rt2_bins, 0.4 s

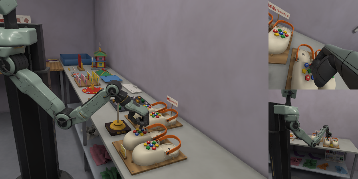R 301 670 114, 2 9 -100, 25 96 9, 0, tips 27 53 96, 23 58 149, 8 52 90, -14 49 80. Base. Camera 1264 453 667, -93 17 -33, 16 99 4

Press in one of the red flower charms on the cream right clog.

0 140 146 122 128 128 126 255 128 128 128 128 128 128 128 128 128 128 128 128 128 128 128
